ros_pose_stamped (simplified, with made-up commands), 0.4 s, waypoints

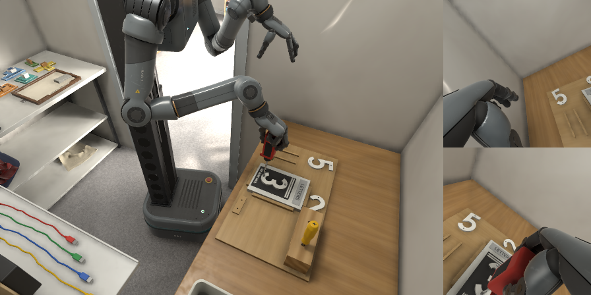R 445 -276 228, -3 4 -100, 94 -33 -4, 36, tips 17 19 123, 26 72 124, 6 72 124, -14 43 56. L 437 -28 424, 0 0 -100, -100 0 0, 96, tips 17 13 122, 29 -106 123, 6 -107 125, -18 -107 121. Base. Camera 350 -965 875, -8 70 -71, 99 12 1
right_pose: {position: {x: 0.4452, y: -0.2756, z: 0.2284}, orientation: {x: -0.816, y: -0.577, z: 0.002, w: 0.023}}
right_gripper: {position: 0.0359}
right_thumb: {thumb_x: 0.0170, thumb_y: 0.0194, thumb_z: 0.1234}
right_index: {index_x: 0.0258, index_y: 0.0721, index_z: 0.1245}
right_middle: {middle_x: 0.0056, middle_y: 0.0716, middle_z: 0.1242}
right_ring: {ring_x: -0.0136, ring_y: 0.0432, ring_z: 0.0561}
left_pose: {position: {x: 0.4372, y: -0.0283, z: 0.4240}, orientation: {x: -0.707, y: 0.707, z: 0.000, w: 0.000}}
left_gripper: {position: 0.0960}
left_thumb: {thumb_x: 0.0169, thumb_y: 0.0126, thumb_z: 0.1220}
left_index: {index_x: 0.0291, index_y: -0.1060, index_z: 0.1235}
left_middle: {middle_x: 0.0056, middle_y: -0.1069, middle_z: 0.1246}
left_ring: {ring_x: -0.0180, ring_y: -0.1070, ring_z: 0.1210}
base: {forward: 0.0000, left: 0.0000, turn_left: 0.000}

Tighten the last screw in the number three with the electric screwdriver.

right_pose: {position: {x: 0.4446, y: -0.2758, z: 0.2235}, orientation: {x: -0.816, y: -0.577, z: 0.002, w: 0.023}}
right_gripper: {position: 0.0211}
right_thumb: {thumb_x: 0.0196, thumb_y: 0.0505, thumb_z: 0.1144}
right_index: {index_x: 0.0238, index_y: 0.0563, index_z: 0.1204}
right_middle: {middle_x: 0.0056, middle_y: 0.0574, middle_z: 0.1191}
right_ring: {ring_x: -0.0134, ring_y: 0.0427, ring_z: 0.0566}
left_pose: {position: {x: 0.4369, y: -0.0281, z: 0.4242}, orientation: {x: -0.707, y: 0.707, z: 0.000, w: 0.000}}
